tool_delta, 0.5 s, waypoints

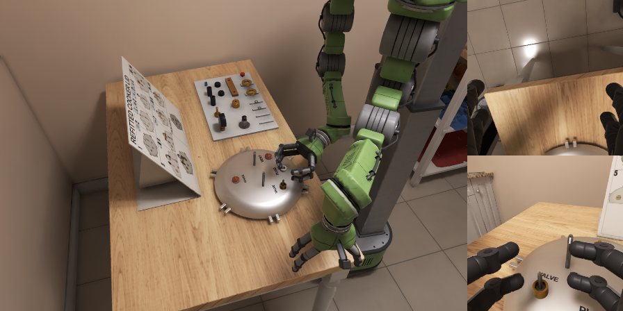R 135 847 750, -76 22 -61, -63 0 78, 48, tips 18 -33 134, 18 31 132, -18 31 132, -18 -31 132. L 195 792 419, 0 100 1, -100 0 -7, 126, tips 18 74 147, 18 -74 147, -18 -74 147, -18 74 147. Base. Camera 1730, -2 72 70, 100 3 0

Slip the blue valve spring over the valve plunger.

R552569475499442501478t500511497i500488498m500489498r500511498 L500500500 B500500500
